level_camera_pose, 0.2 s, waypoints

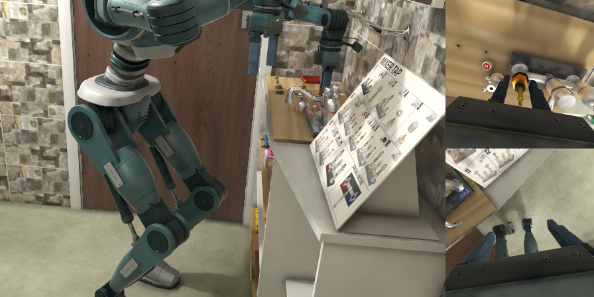R 111 235 1096, 0 100 0, -42 0 -91, 110. L 338 360 1388, 1 100 0, -6 0 -100, 40. Base. Camera 1204, 3 38 92, 100 -7 0
R528559524500600500458500409110 L585590597501600500494500400040 B500500500

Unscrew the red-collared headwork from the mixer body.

L584590597501600500447500415040
